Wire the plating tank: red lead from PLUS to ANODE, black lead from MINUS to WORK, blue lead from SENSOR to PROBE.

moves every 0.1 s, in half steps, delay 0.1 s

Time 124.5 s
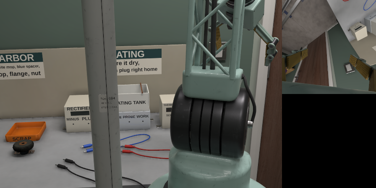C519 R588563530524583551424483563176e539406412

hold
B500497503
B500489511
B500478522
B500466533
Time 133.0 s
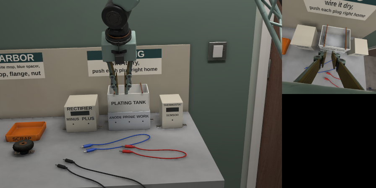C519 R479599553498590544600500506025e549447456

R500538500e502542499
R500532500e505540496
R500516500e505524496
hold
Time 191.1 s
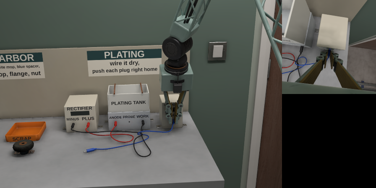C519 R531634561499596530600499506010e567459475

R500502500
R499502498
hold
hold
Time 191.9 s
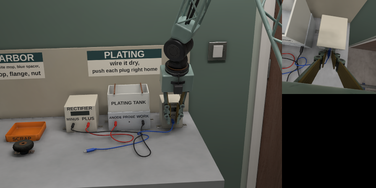C519 R531634561498595532600500506024e567459475

R487442475500492500500
R470446468497484499500
R449466462495476497500
R430488462495468497500
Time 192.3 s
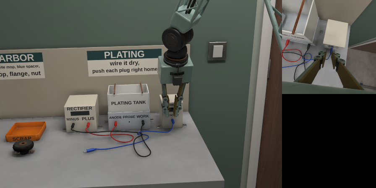C519 R527623556496595532599499513024e571454466

R422504463493462498500
R420504462494460500500
R420504462494462500500
R419504460494462502500
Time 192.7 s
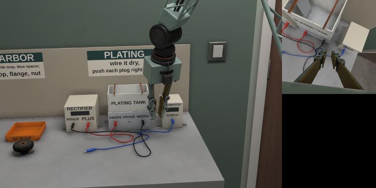C519 R512623549491596527593498538024e566453463

R419504460494460502500
R421504461497460503500
R420504462497460505500
R421504461497462505500
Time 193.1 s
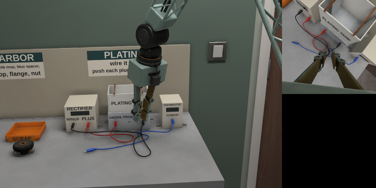C519 R496623541485597522579498561024e560455461

R420504462497462505500
R419504460497460505500
R420504462498460507500
R421504461498460507500
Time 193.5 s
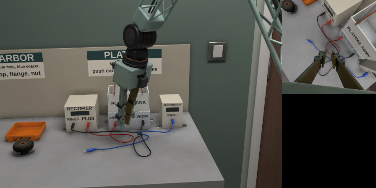C519 R479624533479596516560499580024e554457461

R420504462501462508500
R421502461501462508500
R426504464501464508500
R434504467501468508500
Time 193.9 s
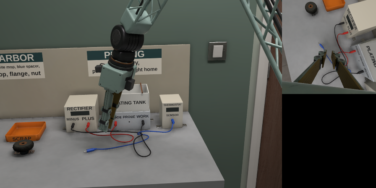C519 R464624525472596511536500593024e548459460

R447502474501474508500
R462502481502482506500
R475502489499488504500
R485502494499494504500
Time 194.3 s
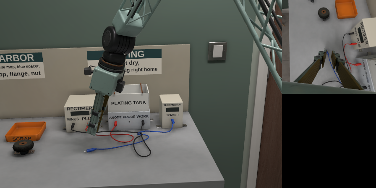C519 R454625521468595507521499598024e544461460

R496500499
hold
hold
hold
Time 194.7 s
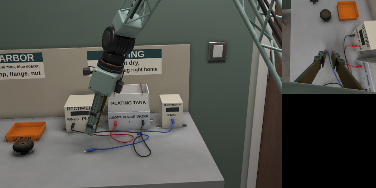C519 R453625520467594507519500598024e543461460

hold
R500506500499492498500
R500512500499482498500
R498518501501472497500
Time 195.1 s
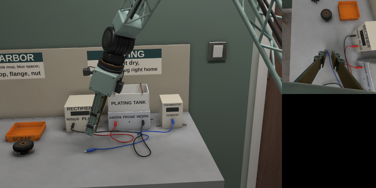C519 R453625520467594505516500599024e543461461

R498522501501466497500
R498524501499462498500
R500528500499462498500
R500524500499462498500
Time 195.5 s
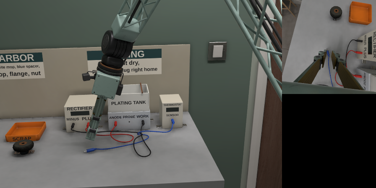C519 R452630520468595497491500600024e540465466

R500524500500462500500
R498522501498466501500
R498520501498472501500
R500524500498478501500
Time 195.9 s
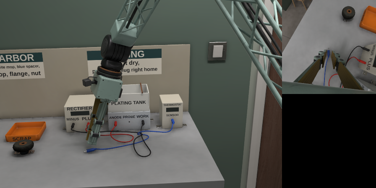C519 R452635520470595489466500594024e537470472

R501530502499482503500
R500530500
R499528498
R499522498
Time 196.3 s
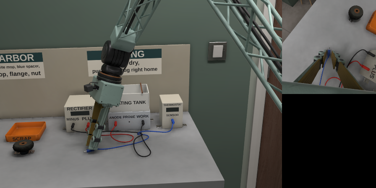C519 R452640520471595485456500590024e534474476

R500512500502500499500
hold
hold
hold
